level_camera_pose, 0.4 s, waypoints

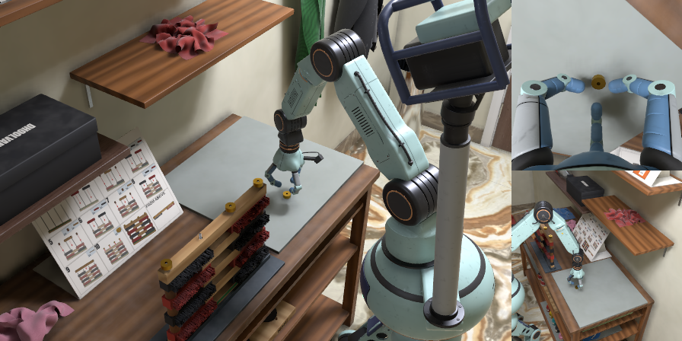R 91 1237 1510, 0 100 0, -58 0 -81, 38, tips 0 -27 133, 23 14 133, -23 13 132. Base. Camera 1289, 0 61 79, 100 1 0
R523809627500600500442500419038t500500500i500500500m500500500 B500500500

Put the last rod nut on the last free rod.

R522819627499600500443499418038
